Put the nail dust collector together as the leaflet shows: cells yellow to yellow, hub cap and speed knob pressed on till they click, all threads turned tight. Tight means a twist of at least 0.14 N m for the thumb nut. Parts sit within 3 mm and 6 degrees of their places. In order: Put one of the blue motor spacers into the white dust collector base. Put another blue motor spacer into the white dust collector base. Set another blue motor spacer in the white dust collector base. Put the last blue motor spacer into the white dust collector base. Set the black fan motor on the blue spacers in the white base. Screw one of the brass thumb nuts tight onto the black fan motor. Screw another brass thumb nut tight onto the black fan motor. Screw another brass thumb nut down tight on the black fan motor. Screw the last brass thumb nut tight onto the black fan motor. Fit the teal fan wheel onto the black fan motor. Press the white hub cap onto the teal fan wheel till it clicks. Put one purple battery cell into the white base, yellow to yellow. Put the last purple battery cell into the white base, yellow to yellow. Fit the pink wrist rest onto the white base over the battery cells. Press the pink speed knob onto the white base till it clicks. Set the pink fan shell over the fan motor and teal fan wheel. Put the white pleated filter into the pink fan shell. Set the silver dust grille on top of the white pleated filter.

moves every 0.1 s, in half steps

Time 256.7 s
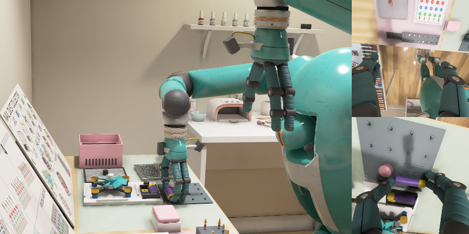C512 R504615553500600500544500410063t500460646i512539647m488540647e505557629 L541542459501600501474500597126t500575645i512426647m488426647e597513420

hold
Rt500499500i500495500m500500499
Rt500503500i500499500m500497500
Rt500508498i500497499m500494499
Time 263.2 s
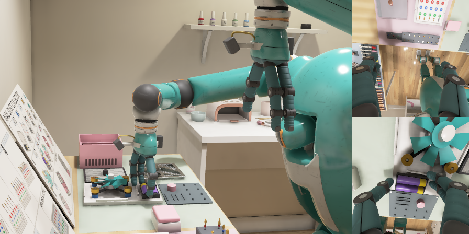C512 R485612551500600500459500591073t500455645i512542647m488548647e505562623 L541542459501600501474500597126t500575645i512426647m488426647e597513420

R502490500500498500500
R502482498500494500500
R503474490500480500500m500499500
R507470481500464500500
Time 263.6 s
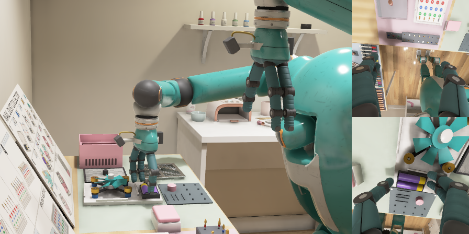C512 R485609551500600500453500588071t500456645i512543647m488544647e505561623 L541542459501600501474500597126t500575645i512426647m488426647e597514420

R510478471500444500500
R515492465500426498500
R517498459500412498500
R517500455502406500500
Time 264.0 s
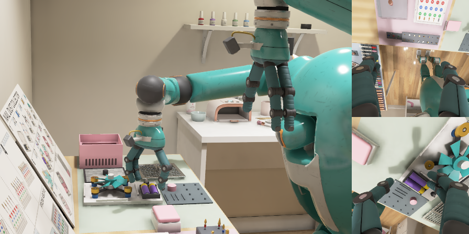C512 R488606543501600500415501553071t500456645i512543647m488544647e504558616 L541542459501600500474500597126t500575645i512426647m488426647e597514420

R519500452502404500500
R519500454500404500500e495486460
R517500455500404498500e497484462
R517500455500404498500
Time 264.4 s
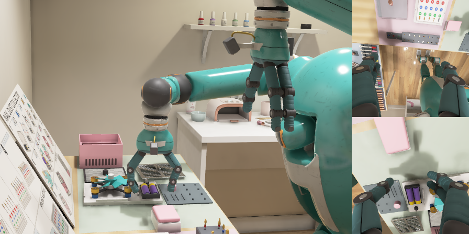C512 R492606534501600501401501484071t500456645i512543647m488544647e503556607 L541542459501600500474500597126t500575645i512426647m488426647e597514420

R519500454500404500500
R519502454500404500500
R517500455500404500500
R517500455500404500500
